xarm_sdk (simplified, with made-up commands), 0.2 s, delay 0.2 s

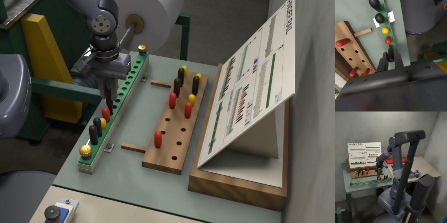R 390 -35 109, 1 0 -100, -92 40 -1, 18. Base. Camera 389 -804 745, 15 72 -67, 99 -16 4
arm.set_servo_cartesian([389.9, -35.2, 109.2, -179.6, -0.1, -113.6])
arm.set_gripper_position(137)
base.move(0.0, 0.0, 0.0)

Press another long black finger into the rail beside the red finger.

arm.set_servo_cartesian([389.2, -36.4, 84.4, -179.7, -0.1, -113.6])
arm.set_gripper_position(65)
base.move(-0.2, 0.0, 0.0)
